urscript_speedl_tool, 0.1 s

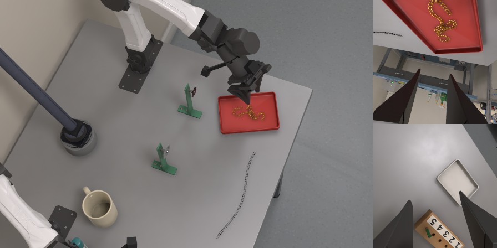R -253 1509 313, 47 88 -8, 56 -36 -75, 75. L 54 1537 821, 52 72 -45, 57 9 81, 45. Camera 1639, -7 90 43, 100 8 0

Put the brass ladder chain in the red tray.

speedl(in_tool([0.000, 0.000, 0.000, 0.00, 0.00, 0.00]), a=5) # right
rq_move(0) # right
speedl(in_tool([-0.036, -0.010, -0.077, -0.01, 0.02, 0.00]), a=5) # left
rq_move(102) # left
